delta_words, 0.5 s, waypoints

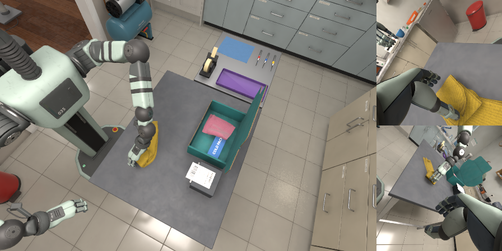R -370 774 33, 1 100 1, 82 -1 57, 40, tips 13 13 104, 17 66 105, 3 65 105, -10 66 102. L -189 883 274, 7 99 8, 66 -11 74, 76, tips 12 5 105, 18 -83 105, 3 -83 105, -11 -84 103. Base. Camera 929, 5 89 44, 100 -5 0

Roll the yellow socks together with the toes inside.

R right 0 open 1t500500500i500500500m500500500r500500500 L down 30 away 1 ccw 1 close 2t500498500i500501500m500500500r500504500 B500500500
